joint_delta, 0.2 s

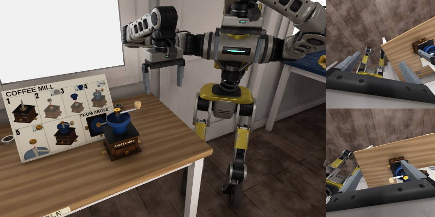R joints 108 45 -84 87 -78 109 3, 471 -240 348, 0 0 -100, 67 -74 0, 110. L joints 116 3 -73 69 110 -115 75, 403 -26 441, 0 0 -100, 0 -100 0, 110. Torso joints 393. Base. Camera 1094 -91 637, -84 -20 -50, -24 97 0

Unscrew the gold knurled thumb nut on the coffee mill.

L500499500499499500499500 B500500500
